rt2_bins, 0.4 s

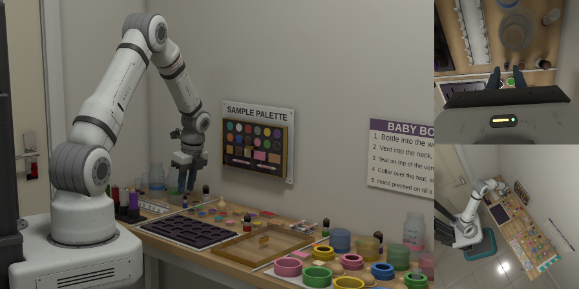R 496 341 65, -6 20 -98, 96 29 0, 28. Base. Camera -371 -1378 613, 48 85 -21, 87 -50 0

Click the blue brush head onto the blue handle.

0 127 128 117 128 126 128 191 128 128 128
